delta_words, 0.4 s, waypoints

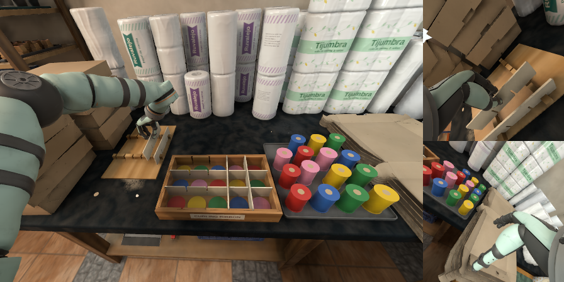R 482 240 41, 0 100 -1, 24 1 97, 81, tips 13 -10 103, 18 89 104, 3 90 105. L -254 379 479, 0 100 0, 100 0 -6, 0, tips 13 -32 104, 18 -45 106, 3 -44 106. Base. Head 14 29. Camera 447, -4 65 76, 100 5 0

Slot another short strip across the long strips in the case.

R right 0 L right 38 up 50 near 33 tipaway 0t500495499i500503499m500503499 B500500500
